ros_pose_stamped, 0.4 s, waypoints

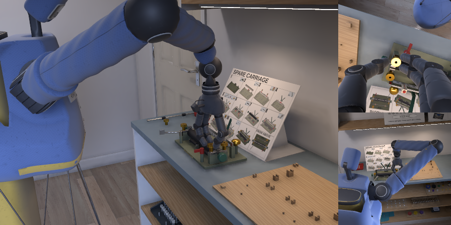R 635 -267 98, 0 1 -100, -45 90 1, 24, tips 0 -24 176, 15 23 178, -15 23 179. Base. Camera 323 -1454 597, 13 94 -30, 99 -15 -5
pose: {position: {x: 0.6353, y: -0.2675, z: 0.0984}, orientation: {x: -0.229, y: 0.973, z: 0.004, w: 0.003}}
gripper: {position: 0.0240}
thumb: {thumb_x: 0.0000, thumb_y: -0.0239, thumb_z: 0.1762}
index: {index_x: 0.0152, index_y: 0.0226, index_z: 0.1776}
middle: {middle_x: -0.0152, middle_y: 0.0227, middle_z: 0.1786}
base: {forward: 0.0000, left: 0.0000, turn_left: 0.000}

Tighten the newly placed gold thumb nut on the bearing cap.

pose: {position: {x: 0.6368, y: -0.2653, z: 0.0982}, orientation: {x: -0.591, y: 0.807, z: 0.003, w: 0.004}}
gripper: {position: 0.0242}
thumb: {thumb_x: 0.0000, thumb_y: -0.0233, thumb_z: 0.1765}
index: {index_x: 0.0152, index_y: 0.0227, index_z: 0.1775}
middle: {middle_x: -0.0152, middle_y: 0.0228, middle_z: 0.1786}
